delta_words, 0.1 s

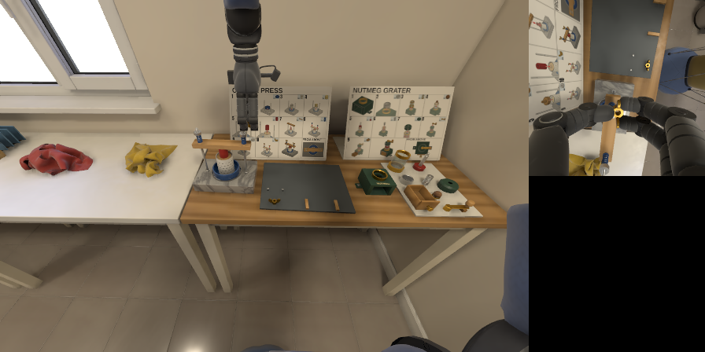R -44 287 542, 0 100 0, -1 0 -100, 4, tips 0 -15 158, 15 12 160, -15 12 160. Base. Head -6 42. Camera 1350, 0 68 74, 100 0 0

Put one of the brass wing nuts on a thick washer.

R left 31 up 10 away 1 ccw 10 close 4t500507496i500493497m500493497 B500500500
